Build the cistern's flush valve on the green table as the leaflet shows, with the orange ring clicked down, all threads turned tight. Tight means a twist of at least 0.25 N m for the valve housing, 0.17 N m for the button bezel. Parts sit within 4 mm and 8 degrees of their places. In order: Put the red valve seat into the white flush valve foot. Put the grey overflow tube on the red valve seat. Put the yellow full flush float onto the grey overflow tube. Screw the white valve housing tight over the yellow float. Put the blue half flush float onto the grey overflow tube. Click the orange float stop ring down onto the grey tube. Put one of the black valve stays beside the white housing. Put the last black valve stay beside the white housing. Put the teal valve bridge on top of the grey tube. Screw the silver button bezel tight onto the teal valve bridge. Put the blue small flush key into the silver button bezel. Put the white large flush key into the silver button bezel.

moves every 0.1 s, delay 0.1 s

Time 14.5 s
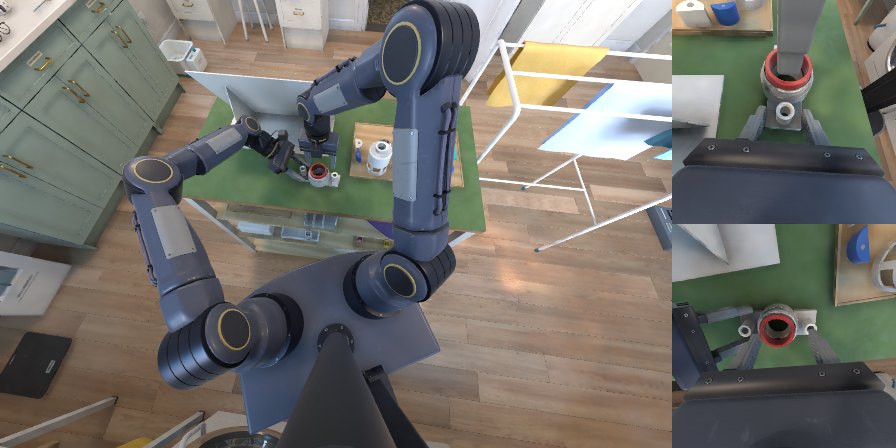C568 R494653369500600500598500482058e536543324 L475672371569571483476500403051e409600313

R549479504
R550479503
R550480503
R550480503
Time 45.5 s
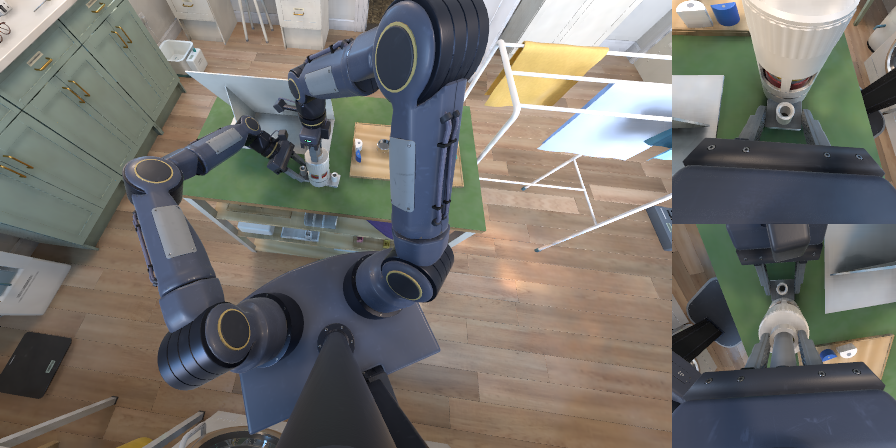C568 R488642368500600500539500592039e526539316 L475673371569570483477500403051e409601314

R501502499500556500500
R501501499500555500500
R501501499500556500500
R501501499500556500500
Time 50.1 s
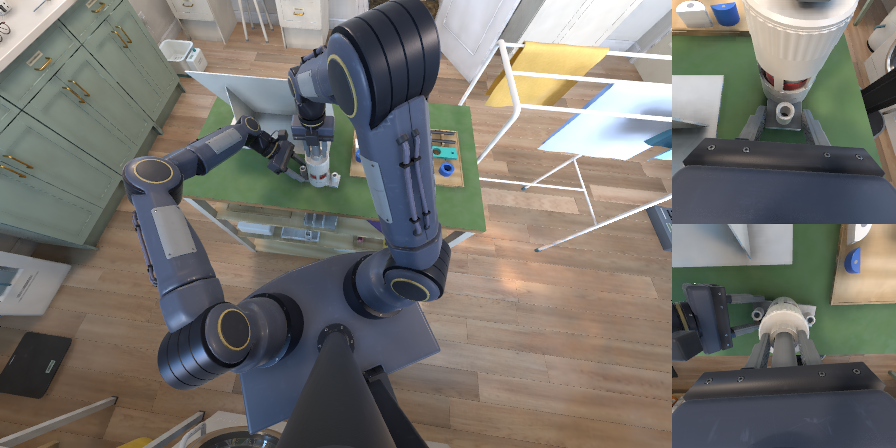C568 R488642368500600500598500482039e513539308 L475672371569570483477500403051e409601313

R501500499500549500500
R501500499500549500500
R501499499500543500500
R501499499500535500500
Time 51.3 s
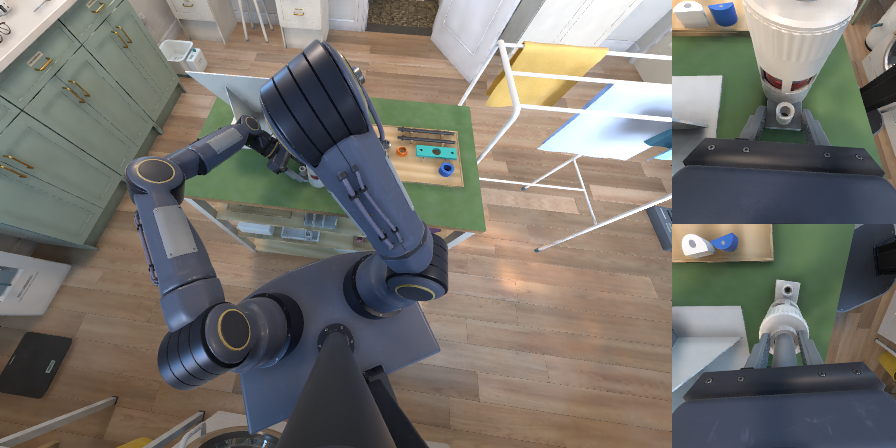C568 R488643368500600500485500401039e496545300 L475673371569570482475500403051e409601314

R500500500500514500490
R501500500
hold
hold
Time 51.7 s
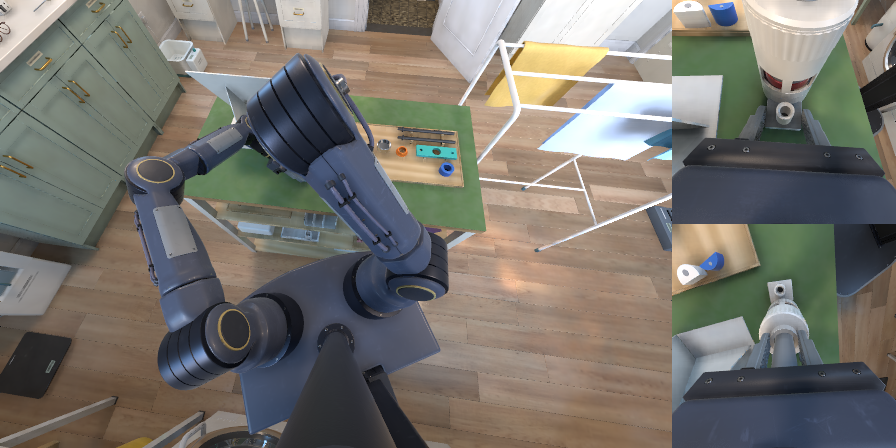C568 R488643368500600499471499404039e494546299 L475672371569570482475500403051e409601314

hold
hold
R501499500501503500514
hold
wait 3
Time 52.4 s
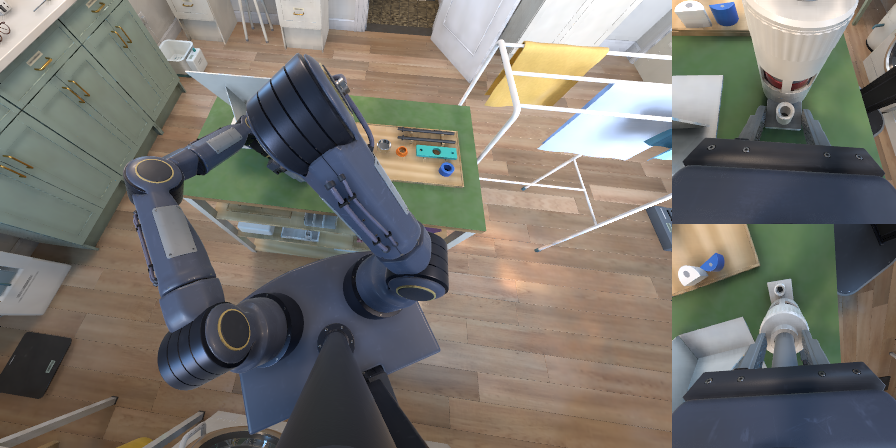C568 R488642368500600500469500405053e494546299 L475672371569570483476500403051e409601313

hold
R501492499
R501478499
R500466499
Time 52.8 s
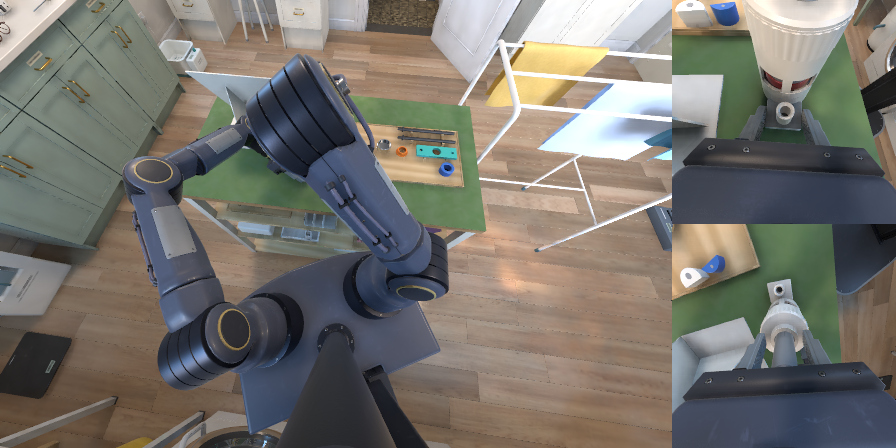C568 R488638368500600500468500405053e495545298 L475672371569570483476500403051e409601313

R500461499
R502463499499499500500
R505470499499498500500
R513481500500495500515
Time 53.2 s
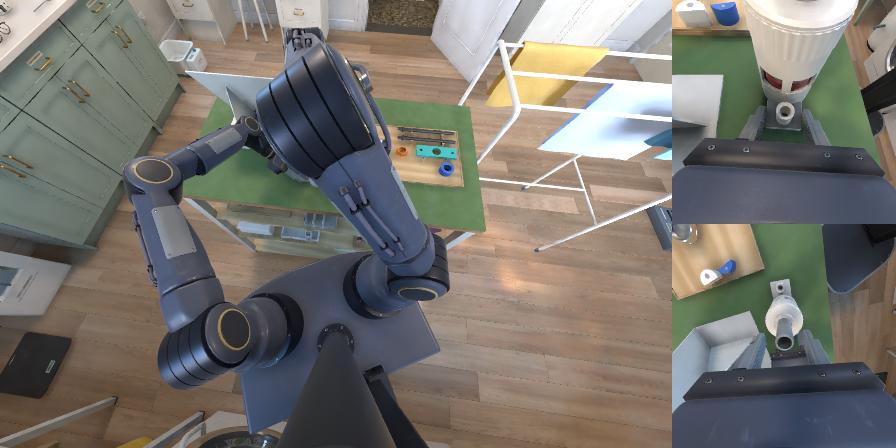C568 R489624368500600500469500405053e500540294 L475672371569570483476500403051e409601313

R525494501500492500500
R538504501500490500500
R548510501500488500500
R553513501500487500500
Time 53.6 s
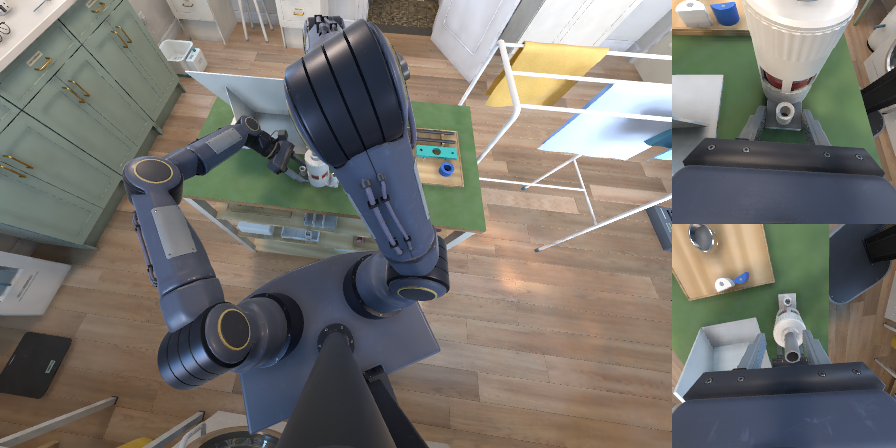C568 R503624369500600500483500401064e509536296 L475672371569570483476500403051e409601313

R555515502500487500500e523494513
R553514502500487500500
R554514501500487499500
R554514501500486499500
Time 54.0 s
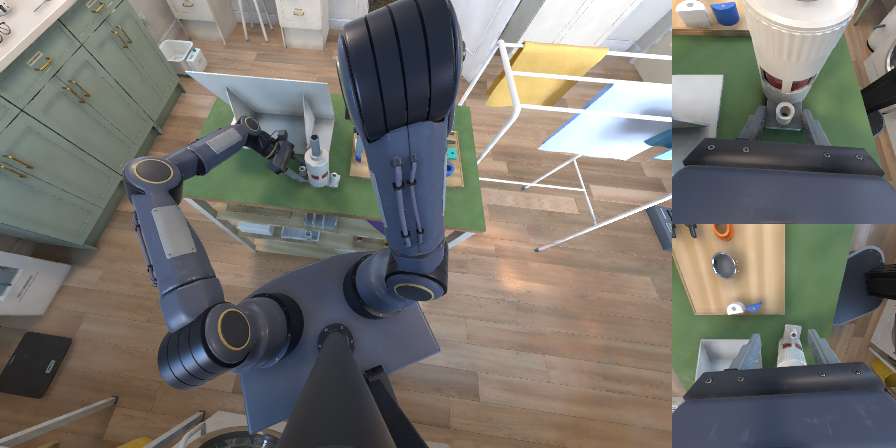C568 R525631370500600499502499400068e519534302 L475673371569570483476500403051e409601313

R554515501501486500500
R554514502501487500500
R553513502500487500500
R553513502500487499500
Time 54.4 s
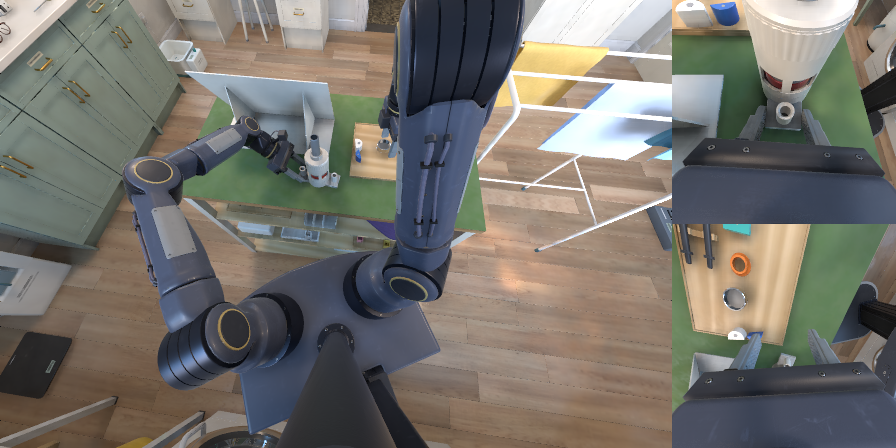C568 R548637371500600500522500402068e532534308 L475673371569570483476500403051e409601313

R553514501500487499500
R554514501501486500500
R553514501500486500500
R553514501500487500500
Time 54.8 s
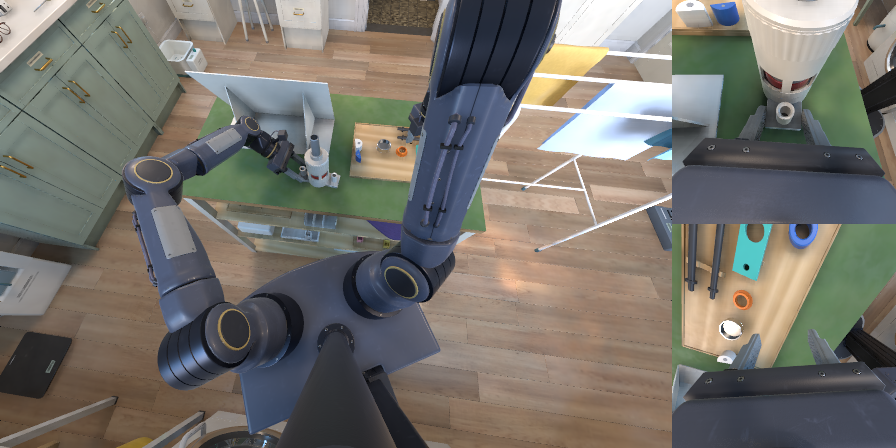C568 R570643372500600500541500409068e544537316 L475673371569570483476500403051e408601313

R553514502501487500500
R553513502501487500500
R553513501500487499500
R545515501500488499500
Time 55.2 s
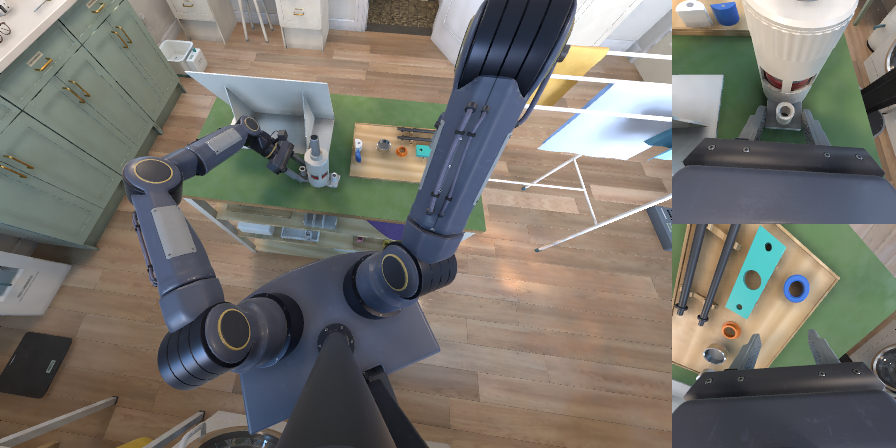C568 R593649373500600499558500418068e555543323 L475673371569570483476500403051e408601313

R534519501501490500500
R519519500501493500500
R508515499
R501509499500499499500
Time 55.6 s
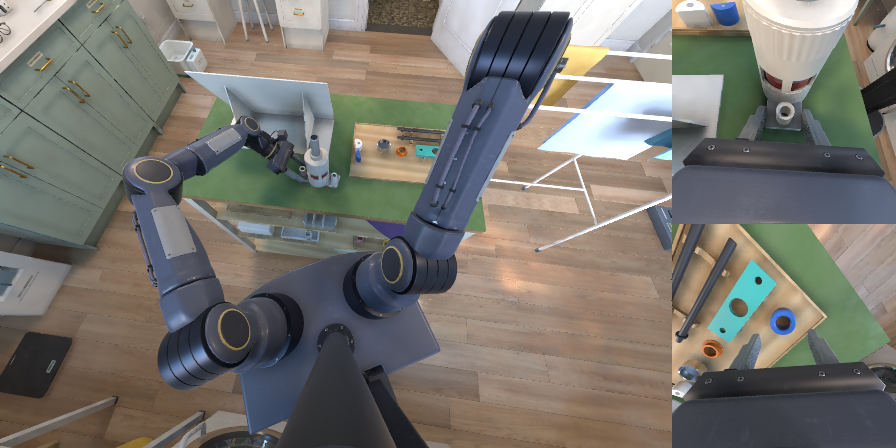C568 R603657373500600500566500425068e561549329 L475673371569570483476500403051e408601313

hold
hold
hold
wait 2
R500509500
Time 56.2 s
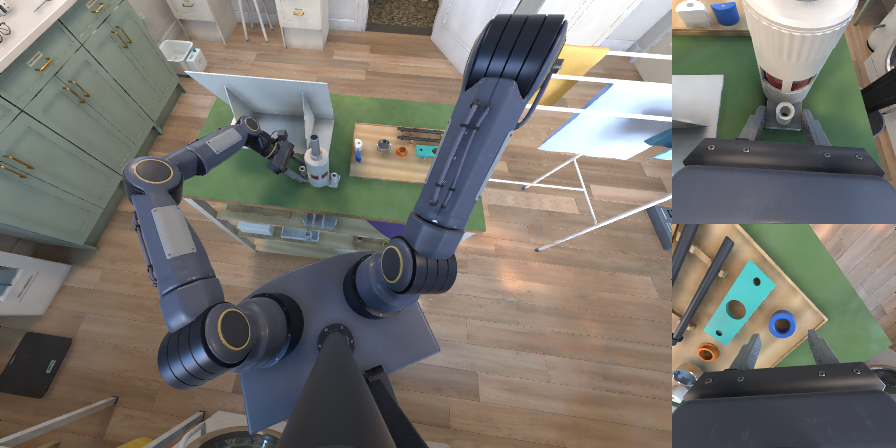C568 R603658373500600500566500425068e561549329 L475673371569570483476500403051e408601313

R500520501
R500525501e501516515
R500522500e501514513
R500515499e502510509
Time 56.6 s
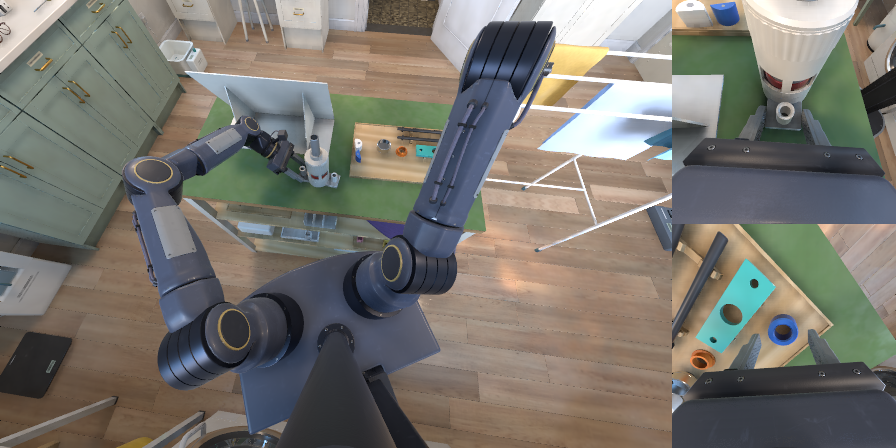C568 R603666374500600500566499425068e562555334 L475672371569570483476500403051e408601313

R499510499
R499505499
hold
hold
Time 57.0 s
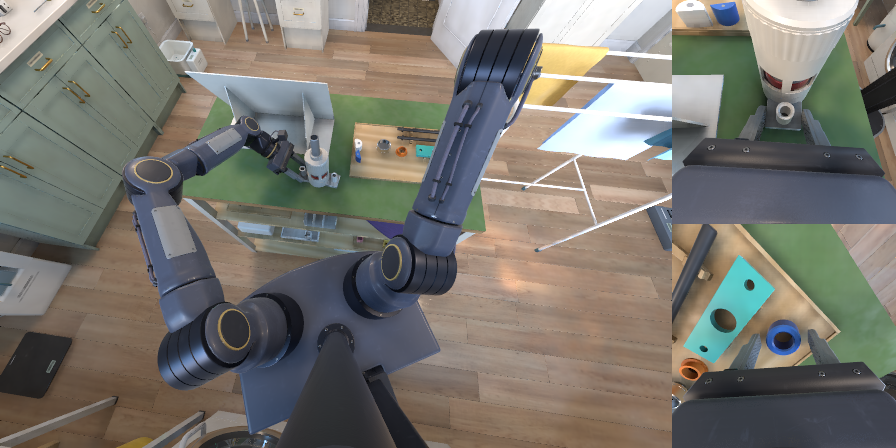C568 R603671374500600500566500425068e562556336 L475673371569570483476500403051e408601313

hold
R500499499500500500460
R500499499500500500460
R499499499500500500460
R499499499500500500460
R499499499500500500460
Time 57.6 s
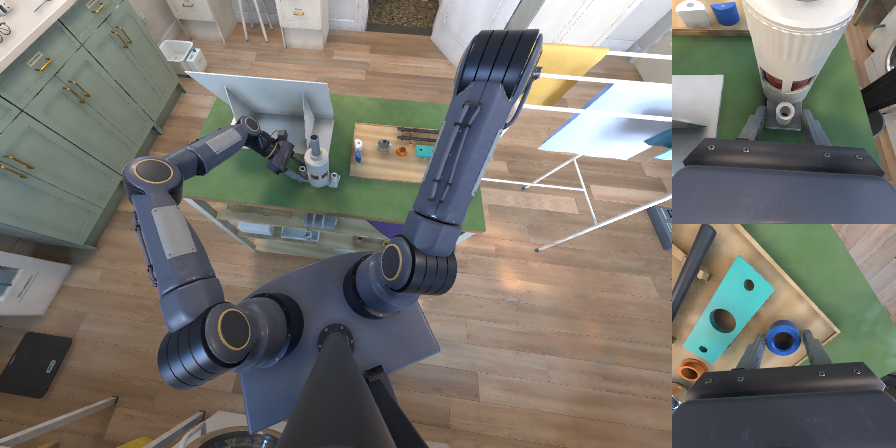C568 R603671374500600500566500425047e562556336 L475673371569570483476500403051e408601313

R500499499500500500490
R498492499500499500490
R495480499501499500490
R485471499501499500500
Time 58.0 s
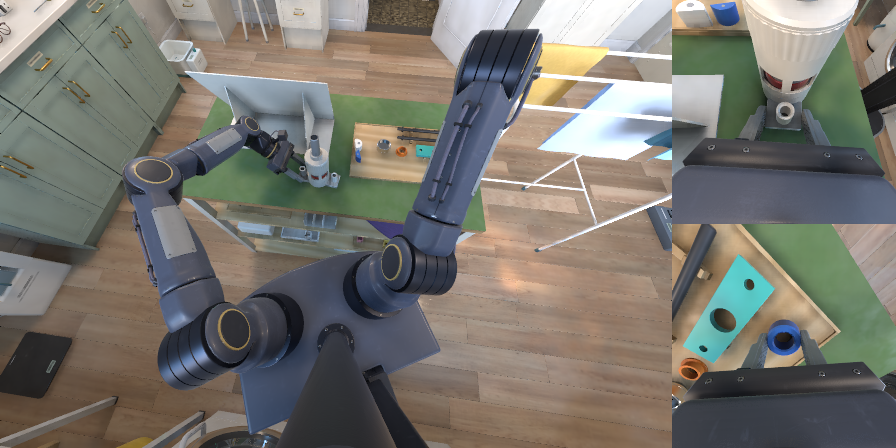C568 R602669374500600500567500426046e562554334 L475673371569570483476500403051e408601313

R471470497500498500500
R459472498499496500500
R454473497500496500500
R452473497500496500500
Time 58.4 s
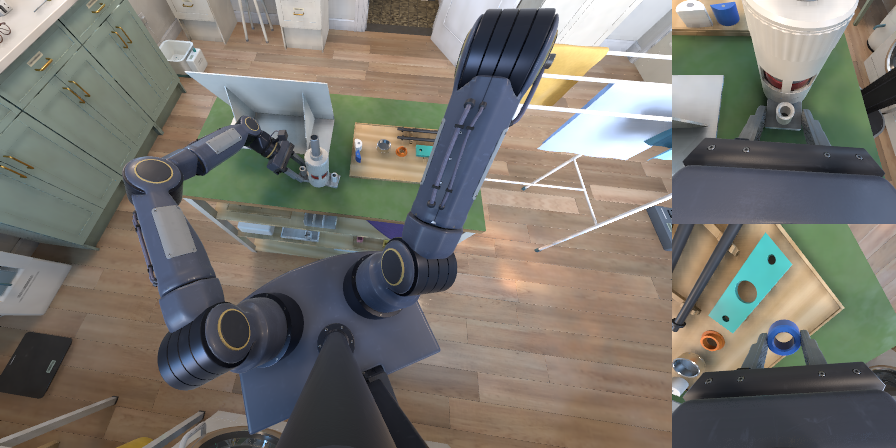C568 R590657374500600500570500428046e554544325 L475673371569570483476500403051e408601313

R451473497500497500500
R452474498499497500500
R451474497499496500500
R452474497500496501500e483488479
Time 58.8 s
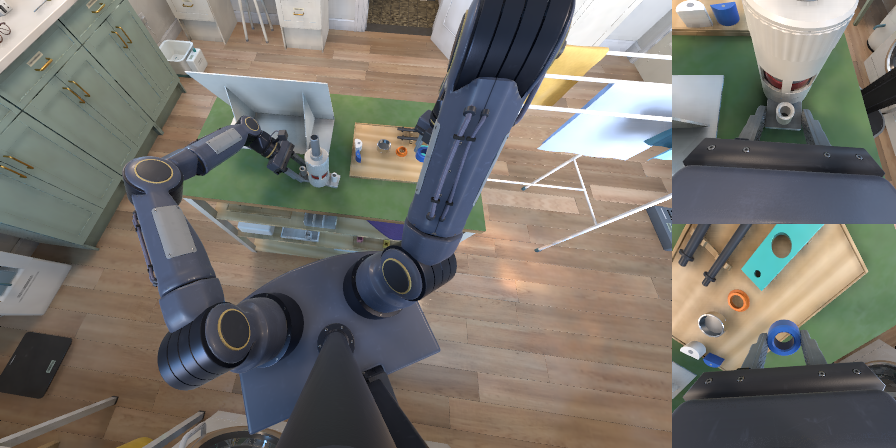C568 R569646373501600500573500432046e546536315 L475673371569570483476500403051e409601313

R452474497500496501500
R451473497500496500500
R453474497500496500500
R452474498500497500500
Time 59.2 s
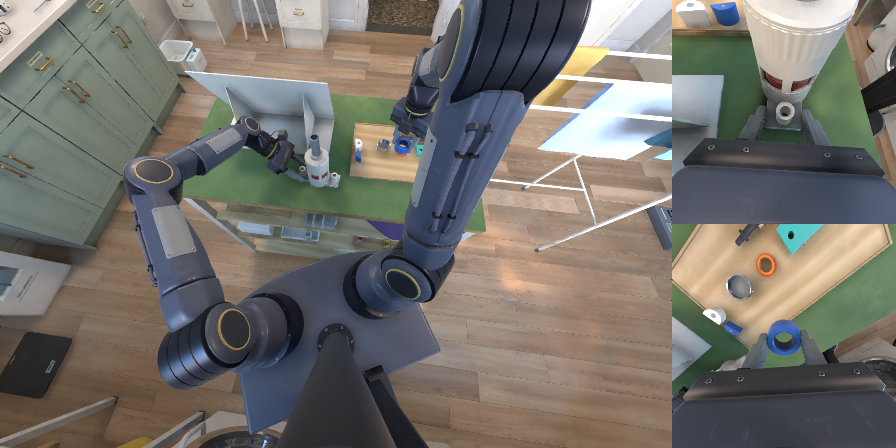C568 R549635372501600500577500436046e540532306 L475673371569571483476500403051e409601313

R453475498500497500500
R452474498500496500500
R452474497500496501500
R453474497500496501500
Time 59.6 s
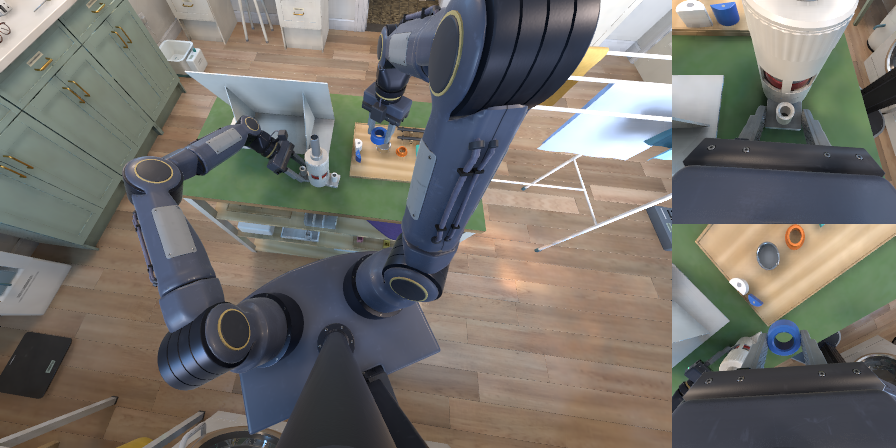C568 R529624371501600500580500440046e536530301 L475673371569571483476500403051e409601313

R452474497500496500500
R451474497500496500500
R453475497500496500500
R453474498500496501500e476504499
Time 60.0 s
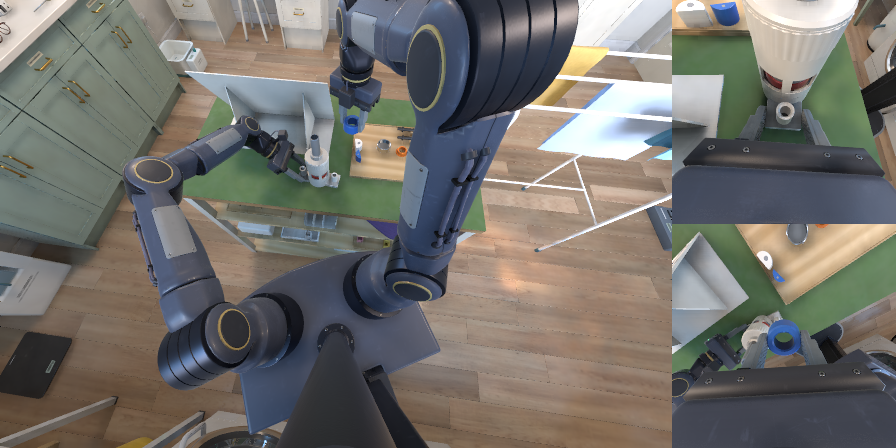C568 R509613370501600500583500445046e529530298 L475673371569570483476500403051e409601313

R455475498500497501500e475505501
R463483498500497500500
R472495497
R484505498500499500500
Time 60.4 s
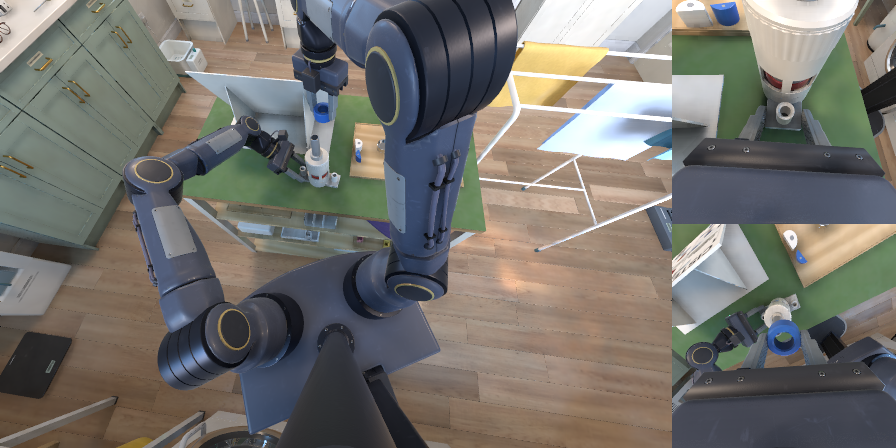C568 R492605370501600500586500449046e521532298 L475673371569570483477500403051e409601313

R493510499500499501500
R499509499
hold
hold
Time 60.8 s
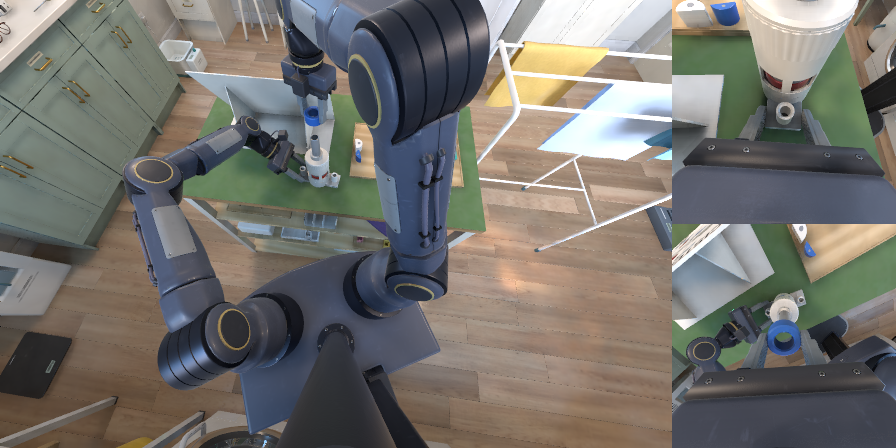C568 R488609370500600500586500450046e519533299 L475673371569571483477500403051e409601313

hold
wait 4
R501500500
hold
hold
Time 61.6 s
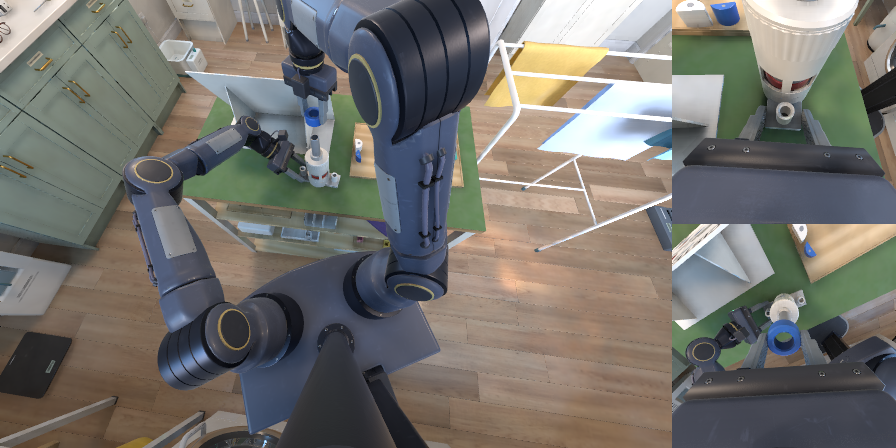C568 R489609370500600500586500450046e519533299 L475673371569570483477500403051e409601313

hold
R499511496
R498523494
R498528494
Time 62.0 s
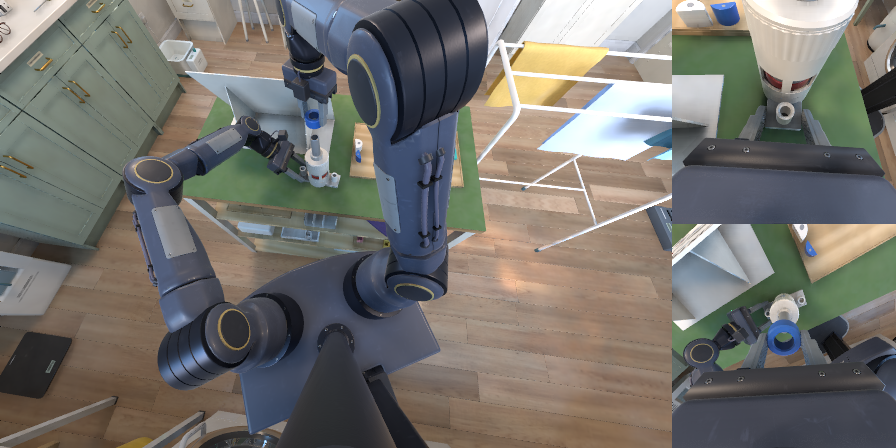C568 R488613369500600500586500450046e519533299 L475673371569571483477500403051e409601313

R499525496
R500519498
R500516498
R500521499
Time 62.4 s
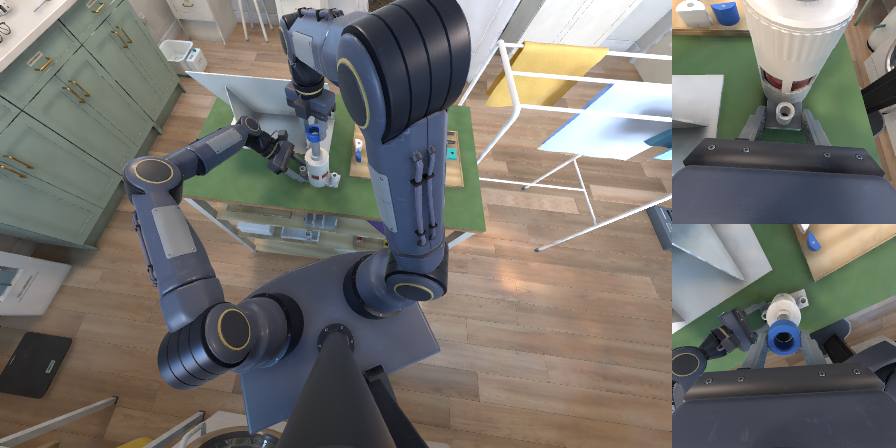C568 R488622368500600500586500450046e517534301 L475673371569570483477500403051e409601313

R501529499
R501530500
R500526499
R500518499
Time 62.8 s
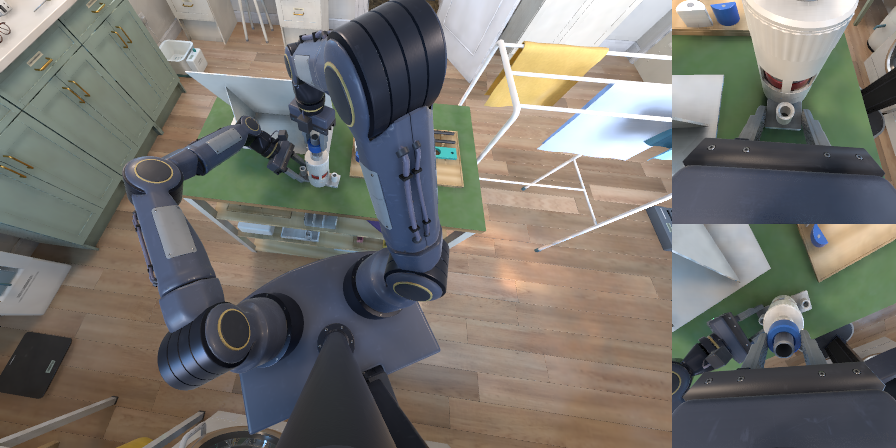C568 R488635368500600500586500450046e513537304 L475673371569570483477500403051e409601313

R501512499
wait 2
R500500499
hold
R500500499500500500515
hold
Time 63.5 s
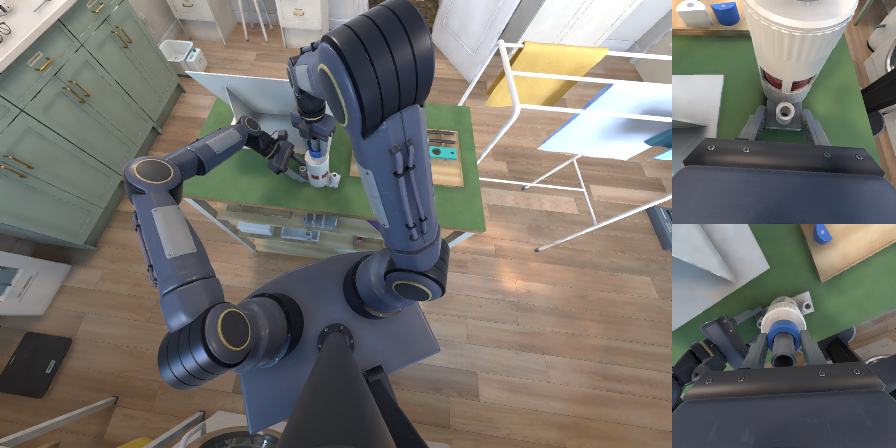C568 R488638368500600500586500450046e512538305 L475673371569570483477500403051e409601313

hold
hold
R501497499
R501485499
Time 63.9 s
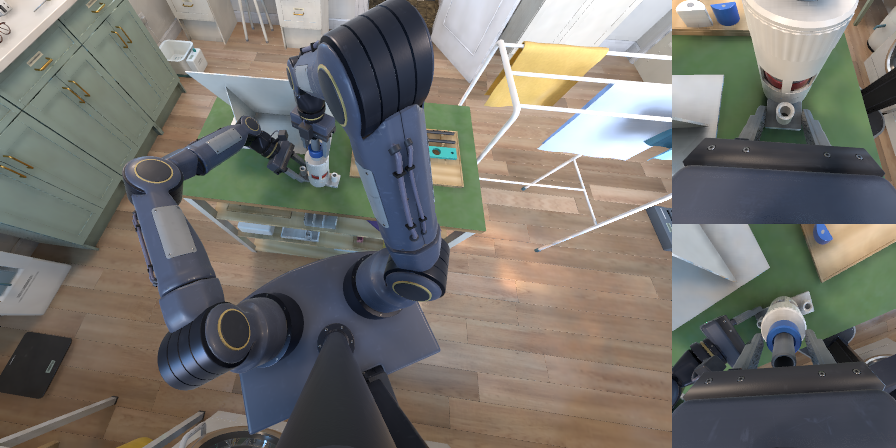C568 R488638368500600500586500450061e512538305 L475673371569570483477500403051e409601313

R500472499
R500464499
R503462500500501500495
R510469503500503500500
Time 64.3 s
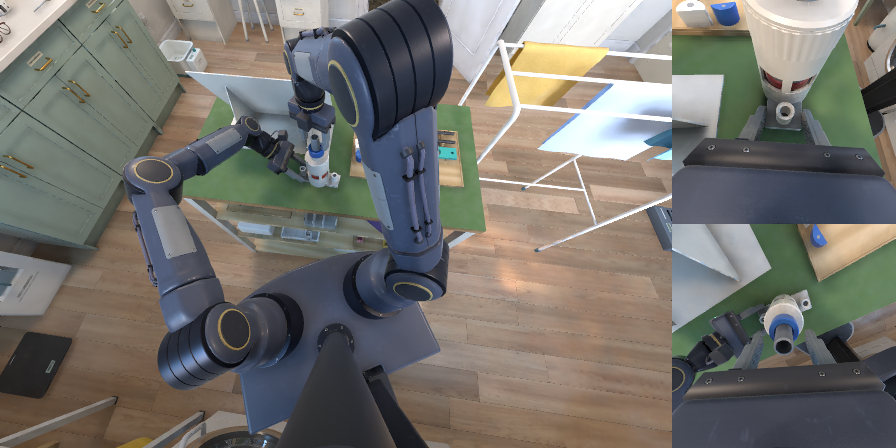C568 R488626368500600500586500450061e517535302 L475673371569570483477500403051e409601313

R518479505500504500500e507497498
R530496509500505499500
R540510513500506500500
R546519516500507500500
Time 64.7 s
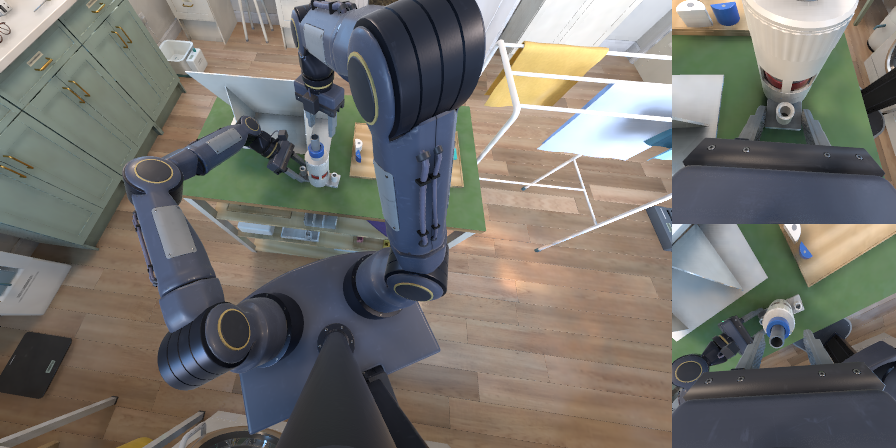C568 R497620372500600500583500444056e521534302 L475673371569570483477500403051e409601314

R548522516500507500500
R547522515500506500500
R547522516500507500500
R547522516500507500500
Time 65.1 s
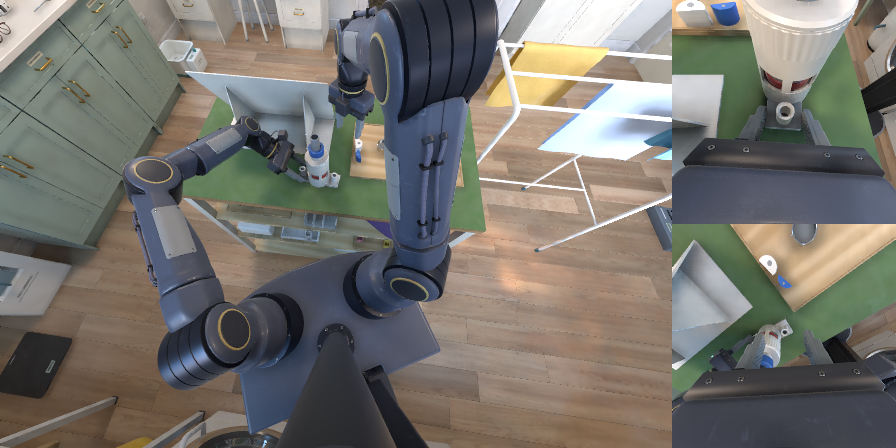C568 R517629379500600500577500436056e526536310 L475673371569570483477500403051e409601313

R547522516500507499500
R547522516501506499500
R547522516501507500500
R546522515501507500500
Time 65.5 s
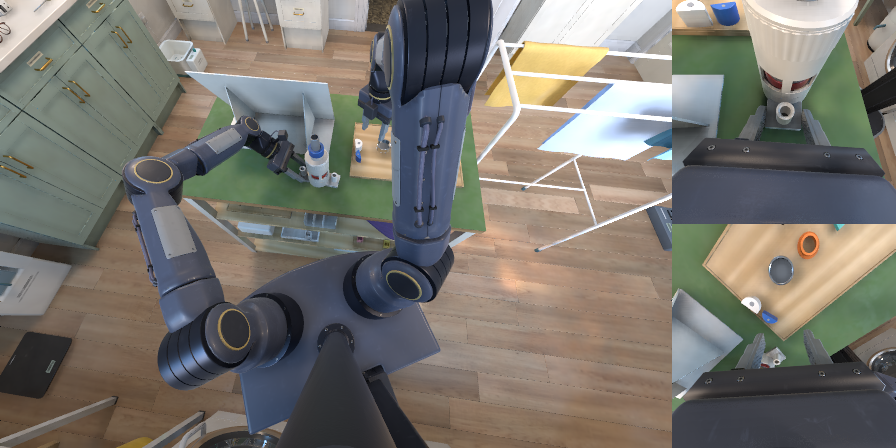C568 R537639386500600500570500429056e531541320 L475673371569570483477500403051e409601313

R546522515500506500500
R547522516500506500500e513522528
R546522515500507500500e513523527
R535523511501506500500
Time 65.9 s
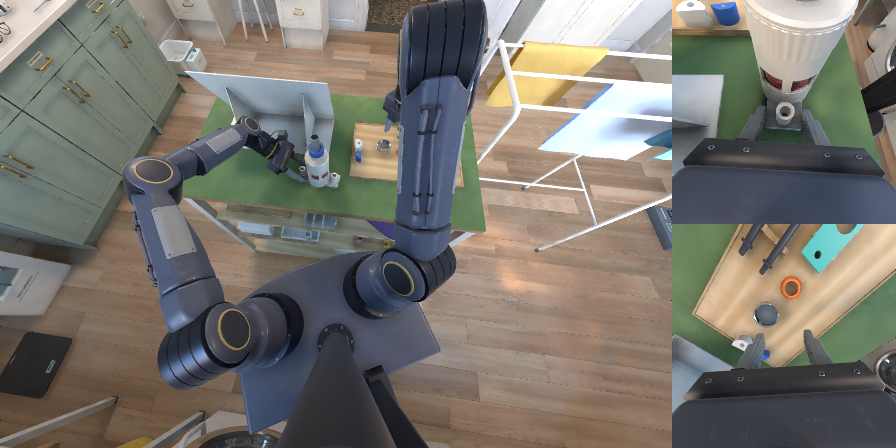C568 R556649393500600499563500423056e537549331 L475672371569570483477500403051e408601313

R525524508501504499500
R512519504501502499500
R504513501500501500500
R500506499
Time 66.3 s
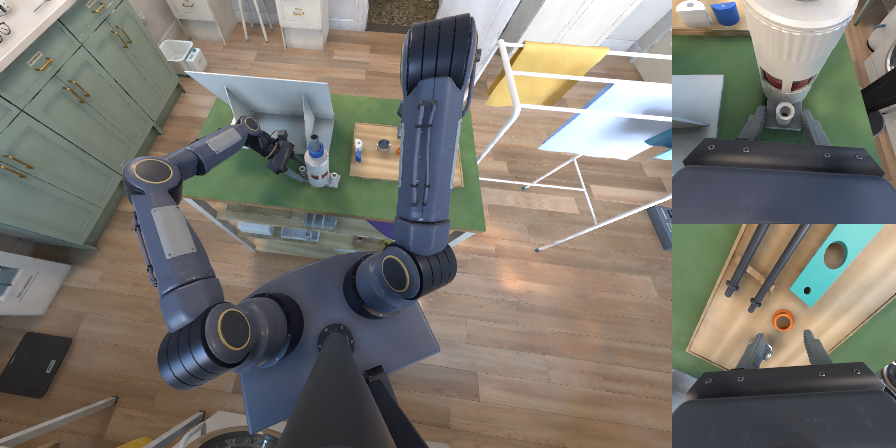C568 R566658396500600500559500419056e540555337 L475673371569570483476500403051e408601313

hold
hold
hold
hold
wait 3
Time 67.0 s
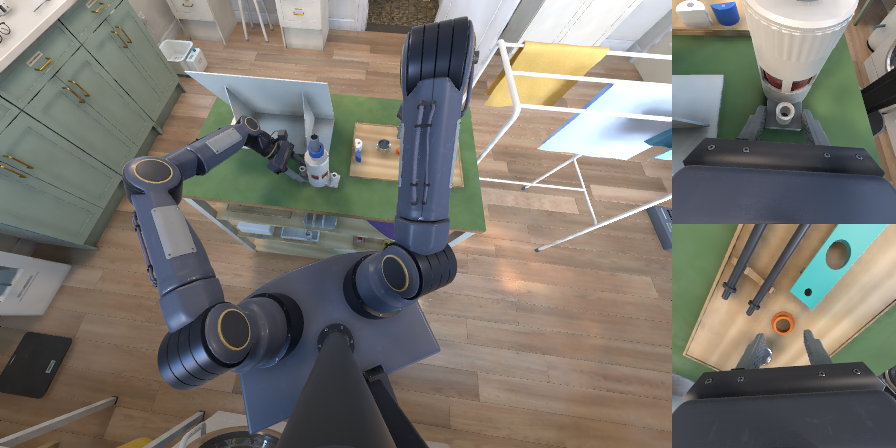C568 R565659396500600500559500419056e540555337 L475673371569570483476500403051e408601313

R499499499
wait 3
R500509500
R500519500501501500500
R500524500
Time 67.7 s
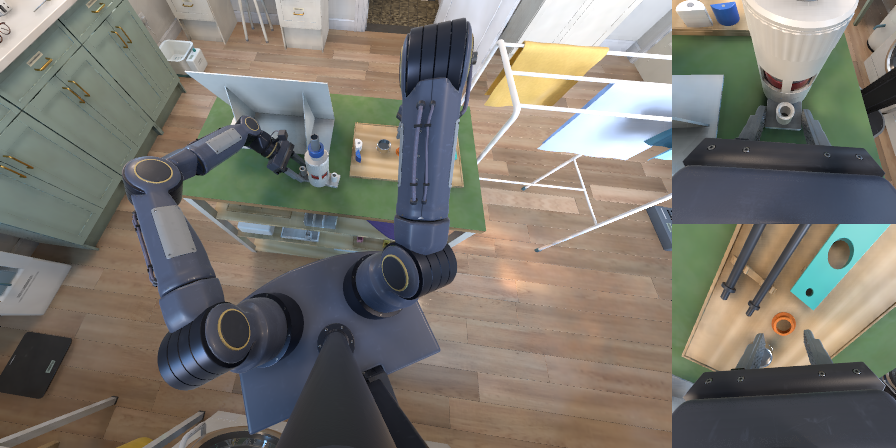C568 R565663396500600500558500419056e540557339 L475673371569570483476500403051e408601313

R500522499
R500516499
R500510499
R500504499
